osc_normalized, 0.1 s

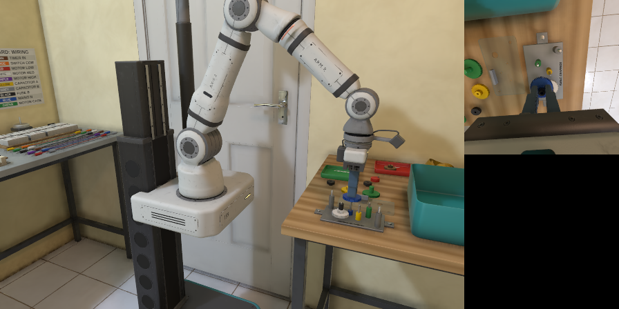R 516 5 894, -2 0 -100, 1 -100 0, 13. Base. Camera 594 -821 1236, -44 85 -29, 89 45 -2

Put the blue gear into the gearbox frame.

[0.000, 0.000, -0.019, 0.003, -0.013, 0.001, 1.00, 0.000, 0.000, 0.000]
